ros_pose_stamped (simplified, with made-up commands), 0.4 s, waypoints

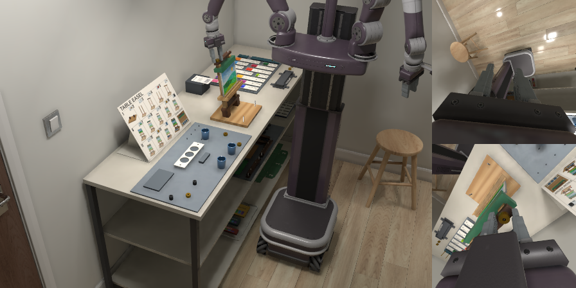R 43 -521 1144, 0 17 -98, 76 -64 -11, 31. L 191 410 1224, -25 9 -96, 84 -47 -27, 40. Base. Camera 2085 365 2112, -76 -33 -56, -40 92 0
right_pose: {position: {x: 0.0429, y: -0.5213, z: 1.1438}, orientation: {x: -0.904, y: -0.419, z: -0.036, w: 0.079}}
right_gripper: {position: 0.0315}
left_pose: {position: {x: 0.1908, y: 0.4097, z: 1.2242}, orientation: {x: -0.854, y: -0.502, z: 0.086, w: 0.105}}
left_gripper: {position: 0.0400}
base: {forward: 0.0000, left: 0.0000, turn_left: 0.000}

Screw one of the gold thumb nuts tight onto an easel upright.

right_pose: {position: {x: 0.0426, y: -0.5215, z: 1.1442}, orientation: {x: -0.840, y: -0.536, z: -0.046, w: 0.072}}
left_pose: {position: {x: 0.1909, y: 0.4096, z: 1.2242}, orientation: {x: -0.854, y: -0.502, z: 0.086, w: 0.105}}
base: {forward: -0.0001, left: -0.0001, turn_left: 0.000}
